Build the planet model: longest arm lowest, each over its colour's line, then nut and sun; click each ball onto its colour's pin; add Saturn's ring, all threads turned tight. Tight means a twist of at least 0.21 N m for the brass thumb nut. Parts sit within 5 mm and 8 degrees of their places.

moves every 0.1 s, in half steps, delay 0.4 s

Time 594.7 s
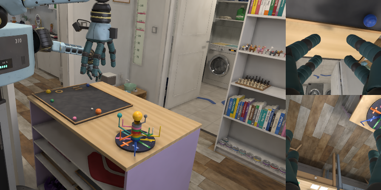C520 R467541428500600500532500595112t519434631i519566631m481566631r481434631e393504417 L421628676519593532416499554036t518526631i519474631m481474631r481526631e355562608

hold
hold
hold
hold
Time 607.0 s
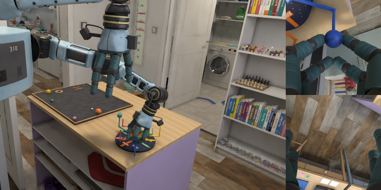C520 R482541389500600500532500595112t519434631i519566631m481566631r481434631e407503377 L499626461460591490526501404020t518518631i519482631m481493627r481507627e458556508

hold
Lt500501500i500499500m500493502r500507502
Lm500492503r500509503
L497494500m500491503r500509503
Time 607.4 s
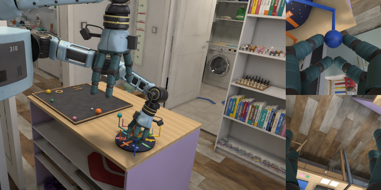C520 R482541389500600500532500595112t519434631i519566631m481566631r481434631e407503377 L499626461460591490526501404026t518521631i519479631m481491627r481509627e458556508

L497476500r500507502
L494460500t500495500i500506499m500502501r500498501
L494462500i500506500m500503501r500497501
L494478500t500495500m500504501
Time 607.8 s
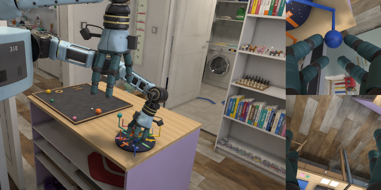C520 R482541389500600500532500595112t519434631i519566631m481566631r481434631e407503377 L499625461460591490526501404028t518522631i519478631m481482630r481518630e458556508

Lt500495500i500505500m500504500r500496500
Lt500495500i500505500m500505500r500495500
Lt500495500i500505500m500506500r500495500
L497498500t500495500i500505500m500505500r500495500
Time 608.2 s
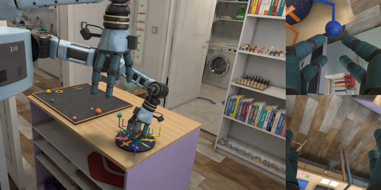C520 R481541389500600500532500595112t519434631i519566631m481566631r481434631e407503377 L499620461461591490526501404019t518518631i519483631m481484631r481517631e459554510

Lt500495500i500505500m500505500r500495500
Lt500495500i500505500m500505500r500495500
Lt500495500i500505500m500505500r500495500
Lt500496500i500505500m500504500r500495500
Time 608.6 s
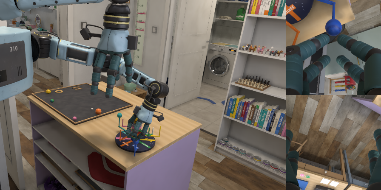C520 R482541389500600500532500595112t519434631i519566631m481566631r481434631e407503377 L499620461460591490526501404007t518512631i519488631m481489631r481512631e459554510

Lt500497499i500506498m500506498r500495498
L497500500t500491496i500515493m500515493r500485493
L497508500t500495498i500507497m500508497r500493497
L497516500t500496499m500506498
